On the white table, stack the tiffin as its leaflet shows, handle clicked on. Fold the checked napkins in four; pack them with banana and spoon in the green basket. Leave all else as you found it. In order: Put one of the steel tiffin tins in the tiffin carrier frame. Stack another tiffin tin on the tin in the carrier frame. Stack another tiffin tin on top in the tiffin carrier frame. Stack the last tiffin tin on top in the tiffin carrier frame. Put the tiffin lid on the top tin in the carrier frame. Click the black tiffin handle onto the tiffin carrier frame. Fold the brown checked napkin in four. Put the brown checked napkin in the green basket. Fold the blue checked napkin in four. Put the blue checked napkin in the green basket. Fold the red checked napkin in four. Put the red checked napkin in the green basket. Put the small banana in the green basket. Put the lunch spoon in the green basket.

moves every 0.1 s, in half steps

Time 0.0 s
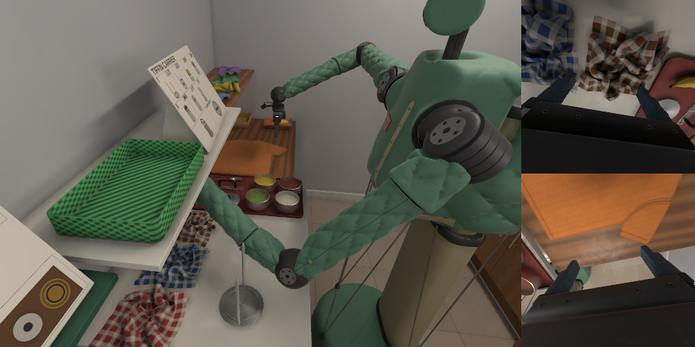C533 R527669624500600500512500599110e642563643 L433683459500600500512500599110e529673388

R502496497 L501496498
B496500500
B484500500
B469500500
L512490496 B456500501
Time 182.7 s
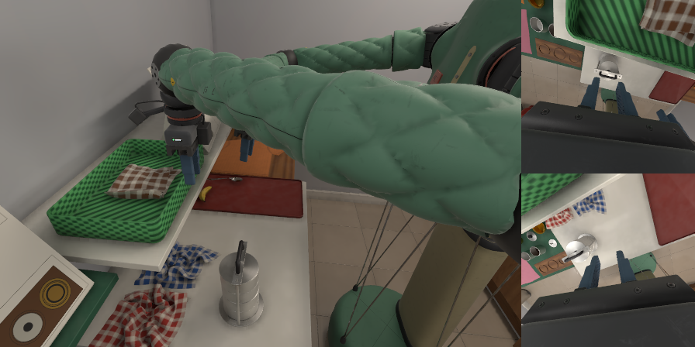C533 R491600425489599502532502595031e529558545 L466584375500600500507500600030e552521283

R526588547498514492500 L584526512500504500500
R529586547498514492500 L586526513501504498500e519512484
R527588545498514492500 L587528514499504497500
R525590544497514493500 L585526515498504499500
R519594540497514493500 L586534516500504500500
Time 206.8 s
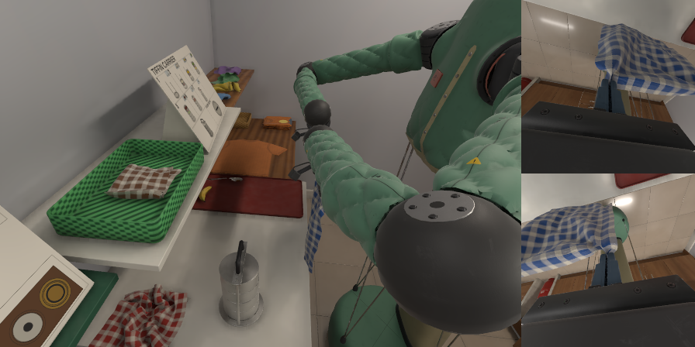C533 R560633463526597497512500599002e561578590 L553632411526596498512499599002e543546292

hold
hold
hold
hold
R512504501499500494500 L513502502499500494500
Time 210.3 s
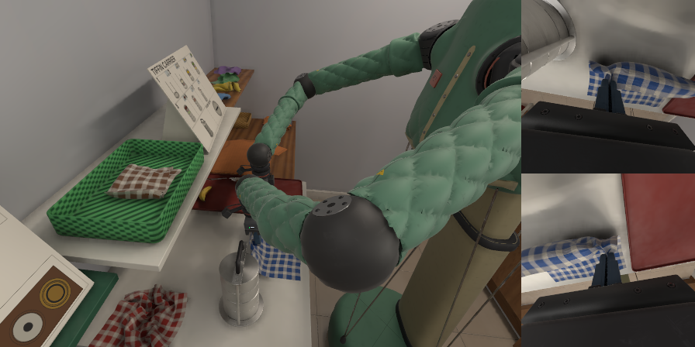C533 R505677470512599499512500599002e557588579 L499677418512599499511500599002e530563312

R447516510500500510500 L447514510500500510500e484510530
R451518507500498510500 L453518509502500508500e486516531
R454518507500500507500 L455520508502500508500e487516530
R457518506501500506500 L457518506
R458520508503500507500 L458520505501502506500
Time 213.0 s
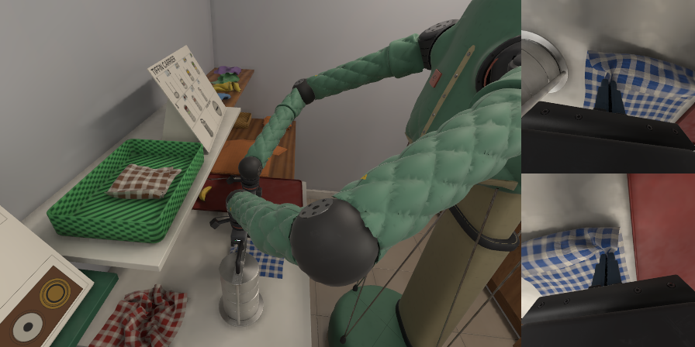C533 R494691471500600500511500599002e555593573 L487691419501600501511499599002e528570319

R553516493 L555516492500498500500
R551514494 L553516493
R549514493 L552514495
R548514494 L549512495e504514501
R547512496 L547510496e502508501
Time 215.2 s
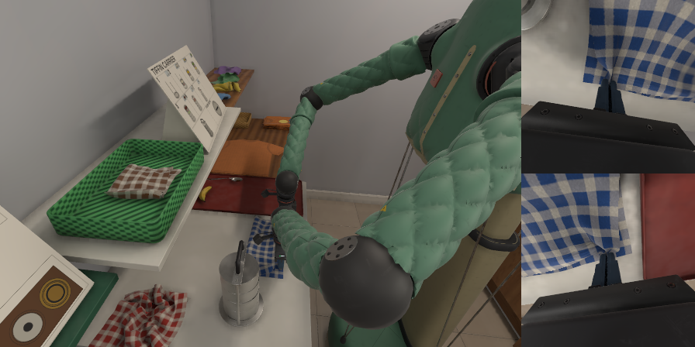C533 R527703467500600500511500599002e566603578 L521703415501600501510499599002e537579310

R501496503
hold
hold
R502498501
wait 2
R503500507 L504502501
R505504513 L504504501
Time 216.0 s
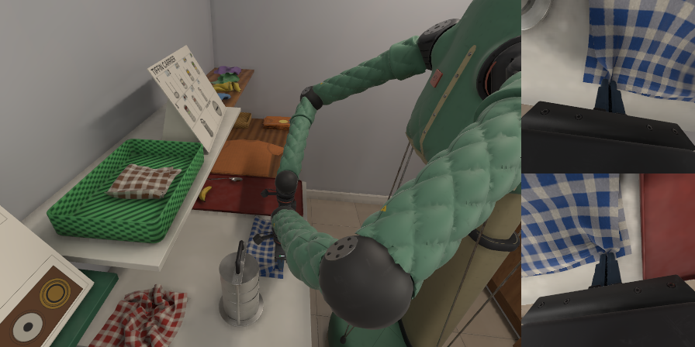C533 R526703467500600500511500599002e566603578 L521703415501600501510499599002e537579310

R506506516 L506506502
R506506516 L504506501
R504506512 L503506499
R503506507500500500500 L503506499
R502504504
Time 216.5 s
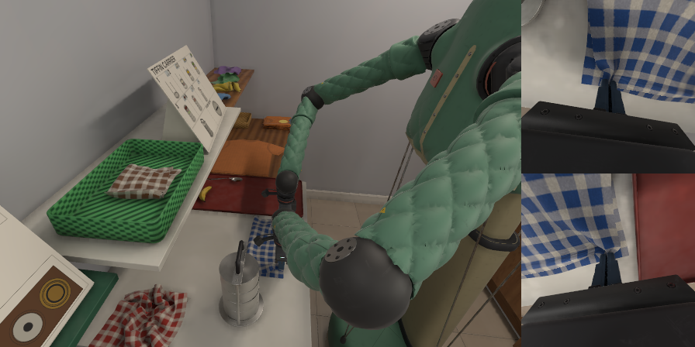C533 R527705470500600500510500599002e567603580 L521705415501600501510498599002e538580311

hold
hold
R502500511500500500513 L501500488497500501515
R503500517500500500527 L500500483497500501530
R504500519 L500498478
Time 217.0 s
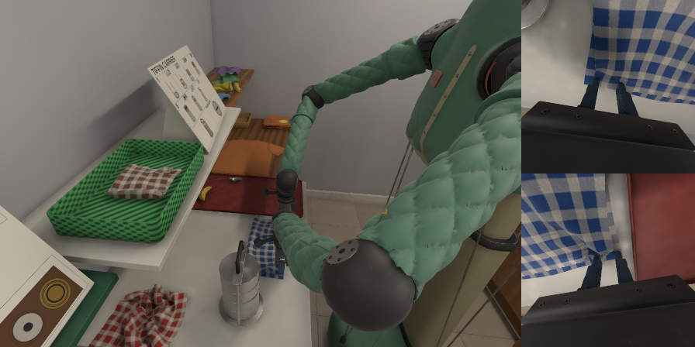C533 R527705472500600499510501599029e568602581 L521705413501600501510499599032e538580310

R504500515 L500500483e498494499
L501500488
R503500507
hold
hold
R503490502 L500488500
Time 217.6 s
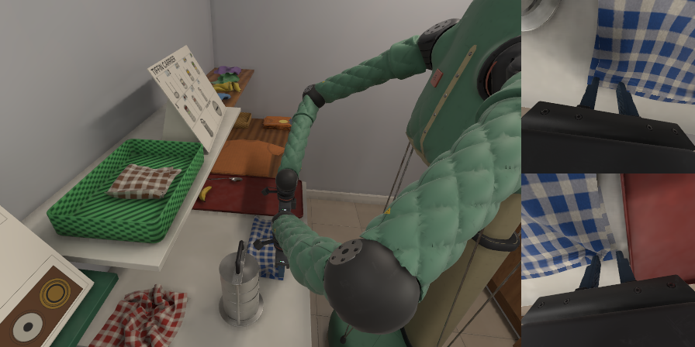C533 R527705473500600499510501600029e569602582 L521705411501600500511499599032e539579309

R503476502 L501476498
R502462501 L502462501
R502456501 L503454502
R502458501 L502458501
R504466501 L503468502e493484500
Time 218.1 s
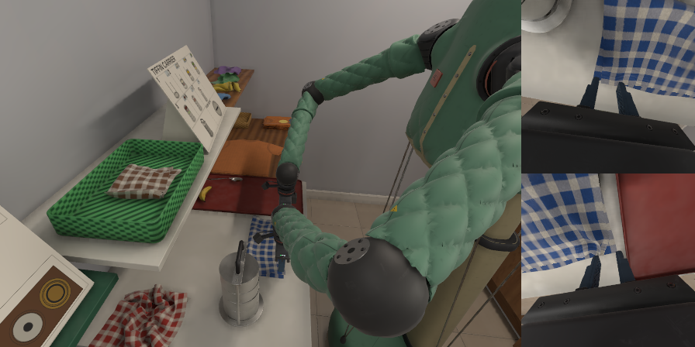C533 R527697473500600500510500599029e568598585 L521697411501600500510500599032e539575306

R502482501 L502482501
R502492501
hold
hold
R502498494501500503500 L493496507499498497500
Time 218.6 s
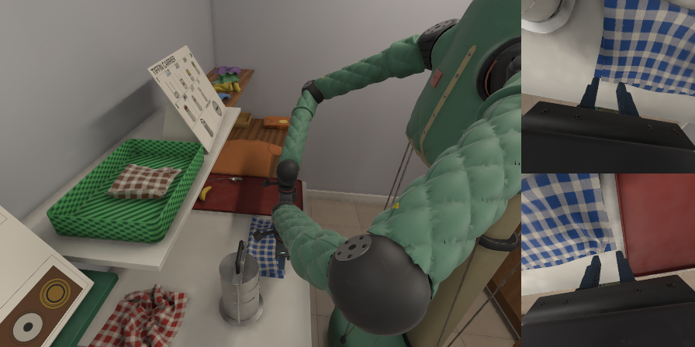C533 R527695473500600500510500599029e568597585 L521695411501600500510500599032e539573305

R502498487501500506506 L481496514499498494503
R503498475502498508500 L462494523498498492500
R501498467500498510511 L448496530499498487506
R502498462501498513500 L436494536500498486500e463502557
R502500462503496514505 L435496538499498487500e461502563
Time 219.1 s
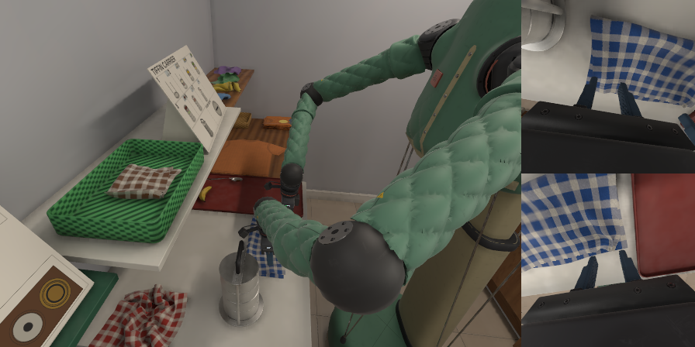C533 R527695466493600501509500600040e566600580 L510695417510600500509499600038e533573313

R501502460503496514500 L440496541499496487500e464508565
R500504458501498513500 L450500544499496487500
R499508456500498510500 L464504548498498489500
R497512452500500507500 L475508551498500492503
R495514451500500507500 L484512552
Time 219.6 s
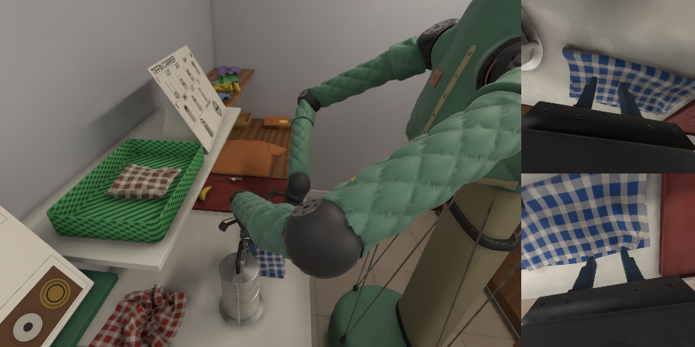C533 R526698455483599502507500600045e562605571 L497696428521598499506500600038e526576328

R494516452 L489514551499500497500
R494516452499500504500 L494516554501500496500e481524567
R495516455500500507500 L492514553501500496500
R496514461 L493512546499500497500
R498508472 L496508534499500497500
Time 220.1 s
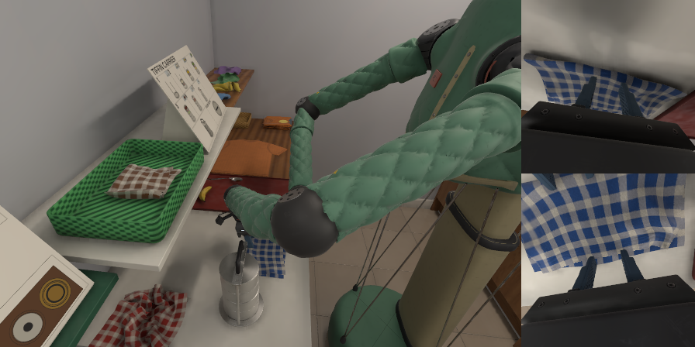C533 R524702443478598502507500600045e559610560 L494701441524597499506499600041e522581341

R500502486 L499502519
R503500495499500502500
R503498499
hold
L502498501
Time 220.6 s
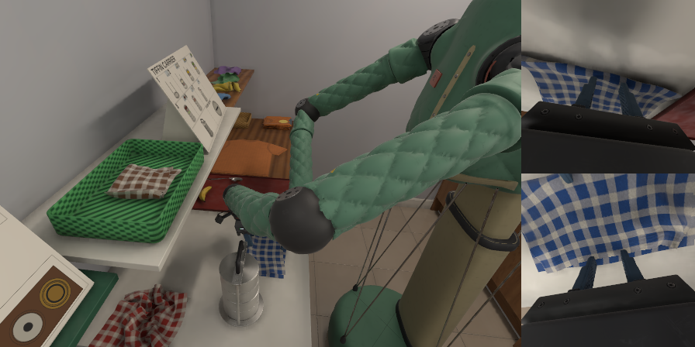C533 R524703441478597501507500600045e559611558 L494701443525597499506499600041e522582343

R501502506 L502506501
R502506508 L502512504
R502508508 L502514504
R501504506 L502510504499500502497
R502504504 L503508502499500502509
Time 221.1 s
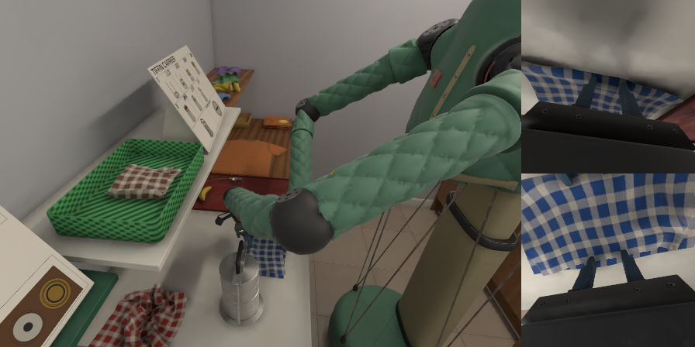C533 R524705442478597501507500600045e559611559 L494704444525597499506499600041e522584345

R503504502 L504506501
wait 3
L502500501
hold
hold
R502500501500500500494 L503500499500500500495
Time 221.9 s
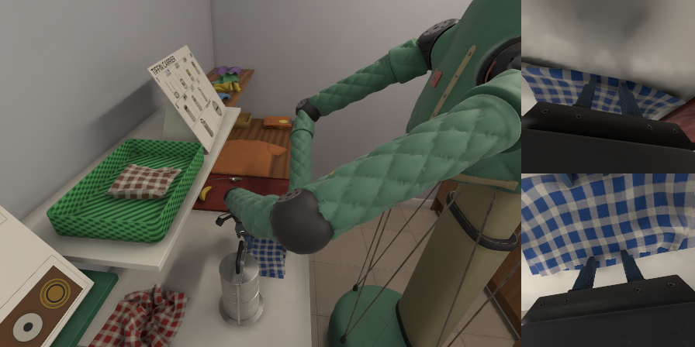C533 R524705442478597501507500600045e559611558 L494705444524597499506500600040e522584345

hold
hold
hold
R502500501500500500496 L502500501500500500497
hold
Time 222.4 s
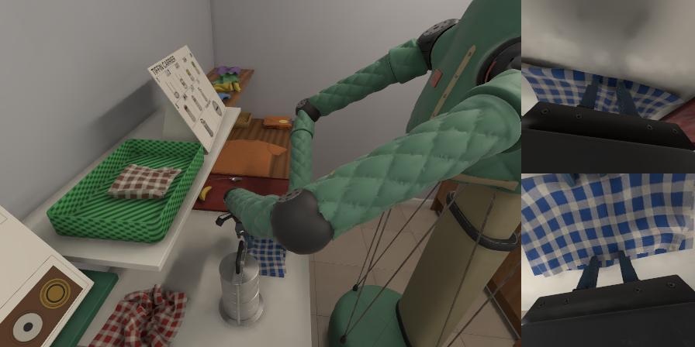C533 R524705442478597502507500600035e559611558 L494705444525597499506500600032e522584345

hold
R503500499500500500495 L503500499500500500495
hold
R502500501500500500496 L504500501500500500496
hold
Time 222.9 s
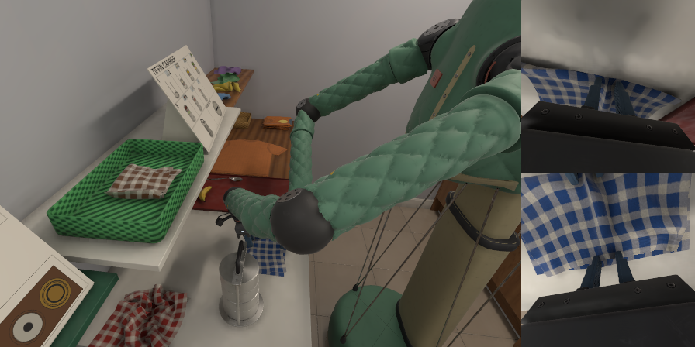C533 R524705442478597502507500600026e559611558 L494705444525597499506500600024e522584345

R502500501500500500495 L504500501500500500496
hold
R502500501500500500495 L502500501500500500496
hold
R502500501500500500496 L502500501500500500495
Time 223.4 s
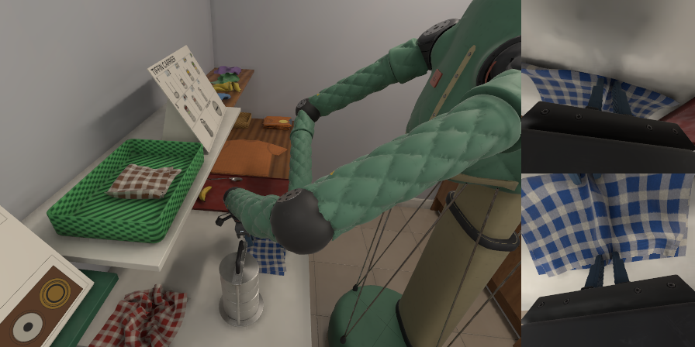C533 R524705442478598502507500600017e559611558 L494705444525597499506500600016e522584345

hold
R503500502500500500496 L504500501500500500497
hold
R502500501500500500495 L504500501500500500495
L502500501500500500495
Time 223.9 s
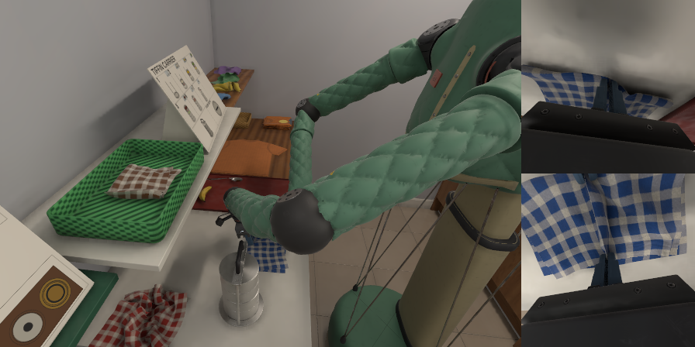C533 R524705442478597502507500600003e559611558 L494705444525597499506500600006e522584345

hold
hold
hold
R504490501500500500490 L503490499
R504480501 L502478501
R503470499 L500468500
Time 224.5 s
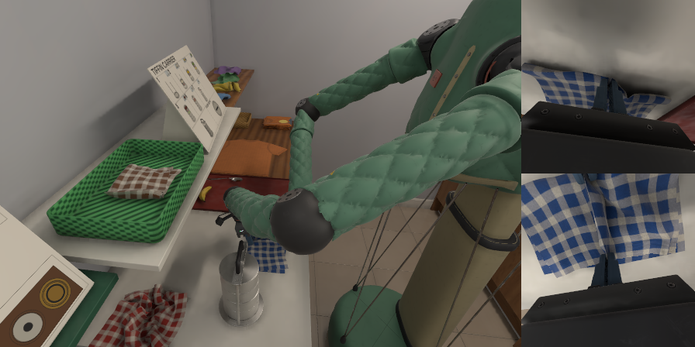C533 R524703442478597502507500600003e559611559 L494704444525597499506500600006e522584344

R504464501 L502462501e493484503
R503460502 L502458501e492480502
R503456502 L502454501e493480500
R504446501 L503446499e493480495
R504438501 L502436501e493474493
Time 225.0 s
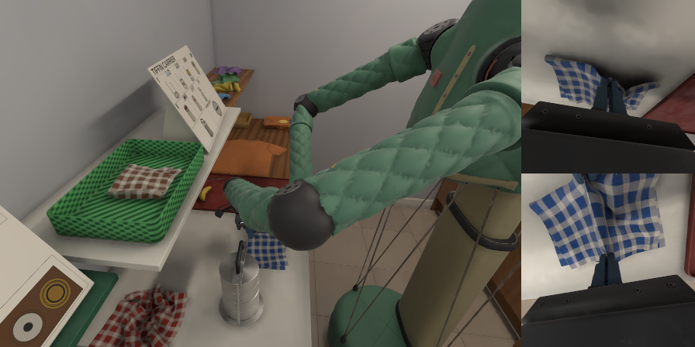C533 R524693442478597502507500600003e557606561 L494693444525597499506500600006e521577341

R506434499 L502432501e493472493
R507436500 L504434501e495476494
R507434500 L506434499e495472489
R510432500 L508432498e494472491
R513434499 L510434500e496474492
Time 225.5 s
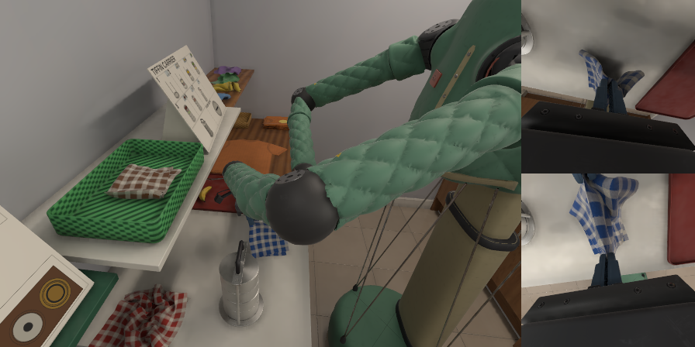C533 R525676442477597501507500600003e554600564 L495677443525597499506500600005e519568336

R514436500 L512432501e496472492
R514436500 L512432501
R514438500e492484504 L510436500
R512448501 L510448500
R512462501 L507460500
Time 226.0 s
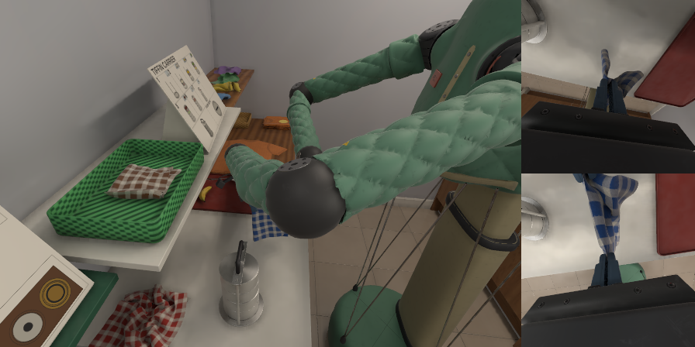C533 R528661442477597502507500600003e552594565 L497661443525597499507500600005e519560332

R507480500 L504478501
R504492501
hold
hold
hold
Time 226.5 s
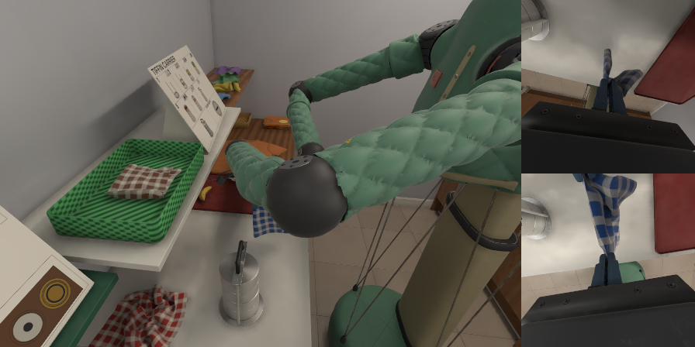C533 R528659442478597502507500600003e551593565 L498659443525597499506500600005e519559331

hold
hold
hold
hold
hold
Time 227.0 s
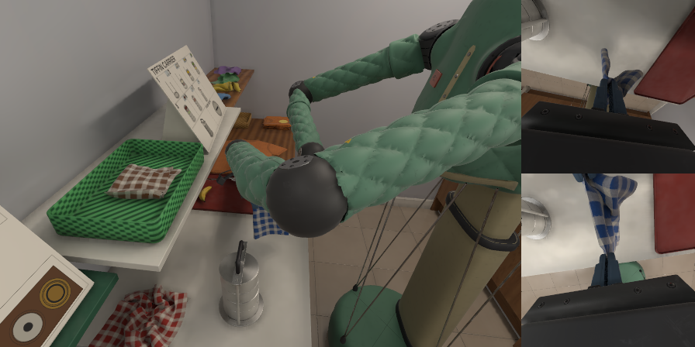C533 R528659442478597502507500600003e551593565 L498659443525597499506500600005e519559331

hold
hold
hold
hold
hold
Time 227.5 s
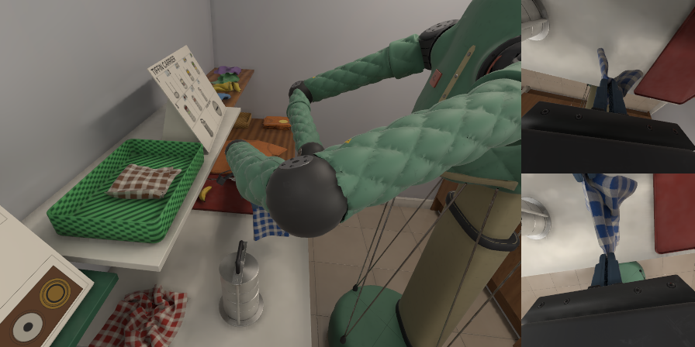C533 R528659442478597502507500600003e551593565 L498659443525597499506500600005e519559331

hold
hold
hold
hold
hold
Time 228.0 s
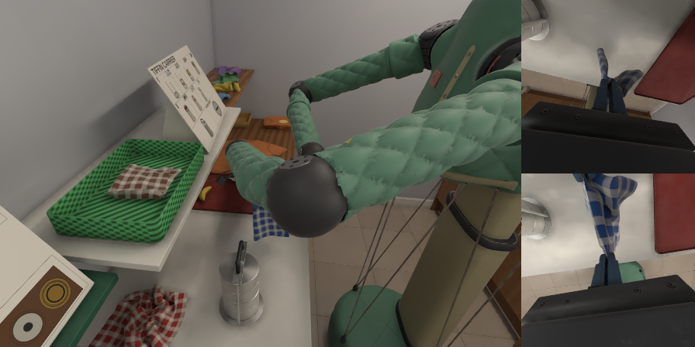C533 R528659442478597502507500600003e551593565 L498659443525597499506500600005e519559331

hold
hold
hold
hold
hold
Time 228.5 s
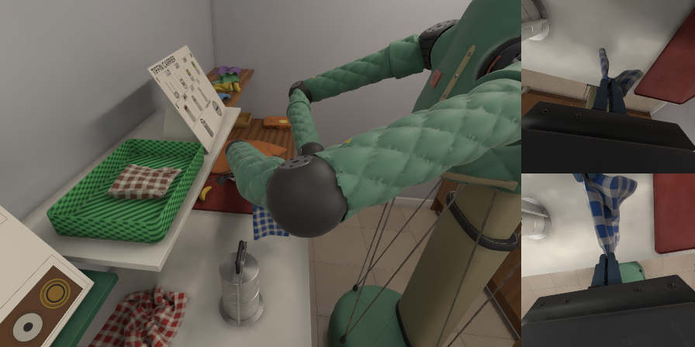C533 R528659442478597502507500600003e551593565 L498659443525597499506500600005e519559331

hold
hold
hold
hold
hold
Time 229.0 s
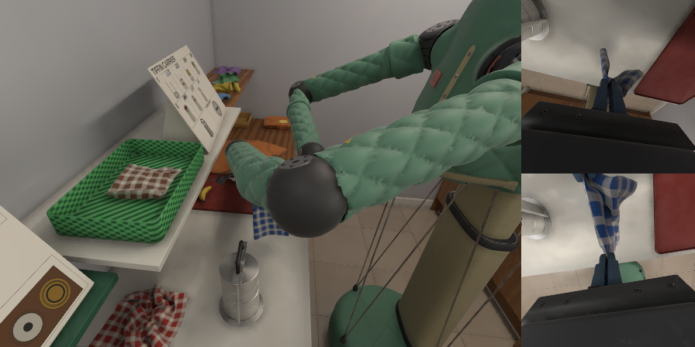C533 R528659442478597502507500600003e551593565 L498659443525597499506500600005e519559331

R503484499 L501484498
R504468498 L502468497
R505444493499498502500 L502442494501500503500
R504426491501498503500 L501424491501498503500e499464487
R505404489501498503500 L501402488501498503500e500450483
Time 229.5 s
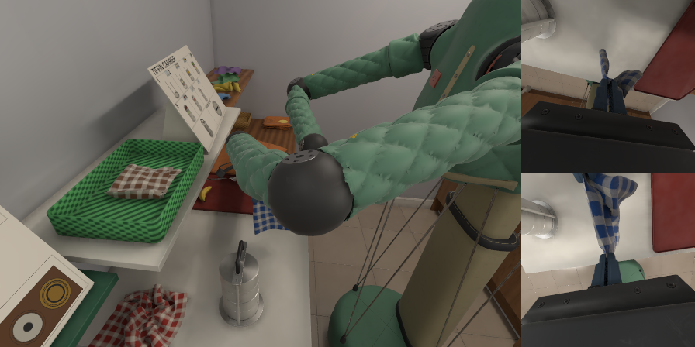C533 R529649440476597501506500600003e548589565 L498649442524597499506499600005e520554327

R504396488 L500394486501498503500e502448480
R505390486500498500500 L500388486501498503500e504452481
R502390487501496503500 L499390487499496502500e505450479
R499392484 L494390484498496503500
R494394484501498503500 L491392482499498504500
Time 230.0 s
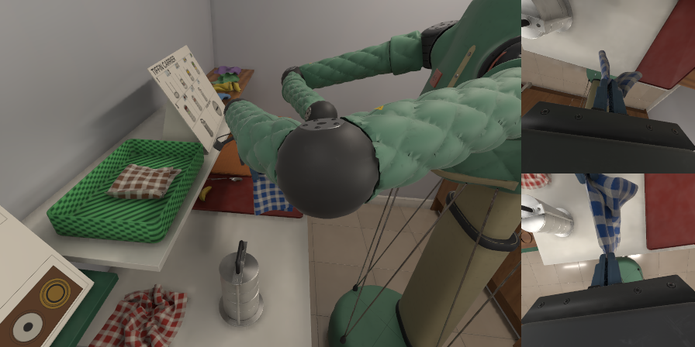C533 R528622437474597501504500600003e541576561 L498622437522598500503500600005e522540320

R489394480499498504500 L486392478500498507500
R484396477500498507500e473450476 L483394476500498507500e511450481
R481394475500498507500e473448472 L478390472499496509500e514448480
R481398475500496507500e474448470 L476396471499496509500e510454482
R478396475500496507500e476444471 L475396473499498509500e513458482
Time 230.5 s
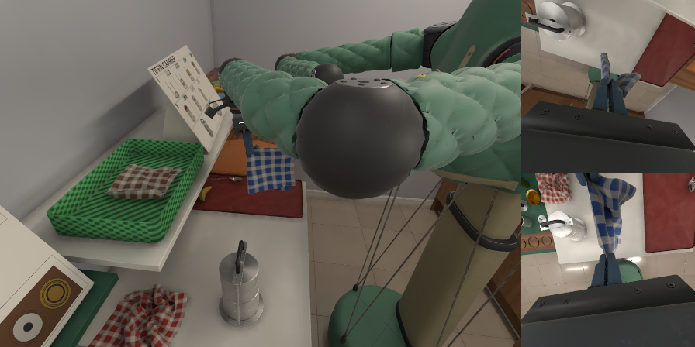C533 R523595430469595500501500600003e533561553 L493595430516599500501500600006e526526312

R477398477500498507500 L475394473500498507500e513458485
R477396474500498507500 L473394472502498508500e514456487
R474396475500498507500 L471394472500496510500
R464402475500496510500e484414477 L461402473499496509500
R450408477500496510500e490368493 L447408475499498509500e498482506
